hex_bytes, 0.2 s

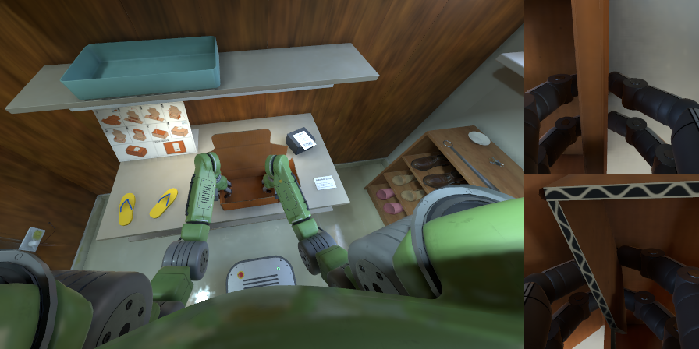R 49 773 391, -2 99 15, -99 0 -15, 0, tips 18 -3 145, 18 11 145, -18 7 143, -18 -8 144. L -196 766 354, 0 100 1, -99 0 -15, 3, tips 18 2 144, 18 -18 144, -18 -17 144, -18 2 145. Base. Camera 793, 0 86 52, 100 0 0

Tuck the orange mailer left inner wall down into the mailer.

800800800800800800FFF800800800800800800800800800800800800801806807800800800FFF8008A986E80071887480071887480091B8D4800800800
